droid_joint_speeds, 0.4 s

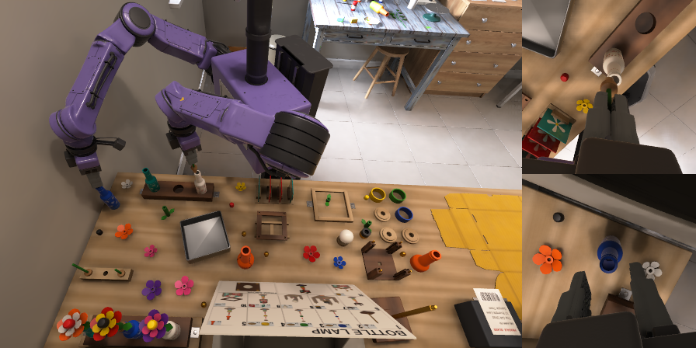R joints 128 7 48 79 -32 -73 71, 583 -33 170, 20 1 -98, 3 -100 0, 40. L joints 155 31 59 130 -17 -82 98, 306 75 229, 0 0 -100, 3 -100 0, 5. Torso joints 650. Base. Camera 386 578 833, -32 -48 -81, -87 49 5

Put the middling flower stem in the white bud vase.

[-0.01, 0.00, 0.00, -0.01, 0.00, 0.00, -0.01, 0.58, -0.02, -0.08, 0.03, 0.02, -0.03, 0.09, 0.04, 1.00, 0.000, 0.000, 0.000, 0.000]
